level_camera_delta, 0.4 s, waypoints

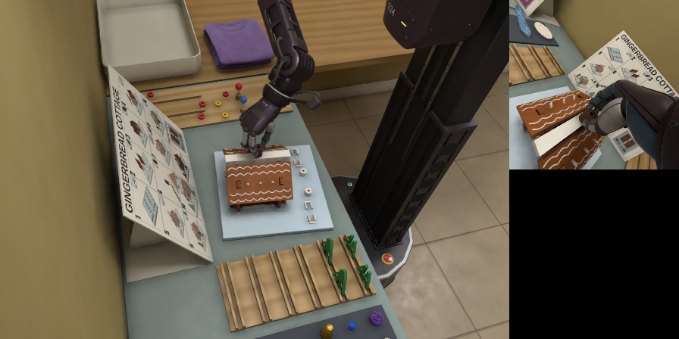R 44 726 634, 0 100 -4, -79 -2 -61, 12, tips 12 25 104, 20 50 106, 5 48 106, -8 36 46, -19 35 42. Base. Camera 1750, 4 79 62, 100 -5 0

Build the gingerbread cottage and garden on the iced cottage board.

R500503501500500500488t501508498i499495498m500497499r500500500l500500500
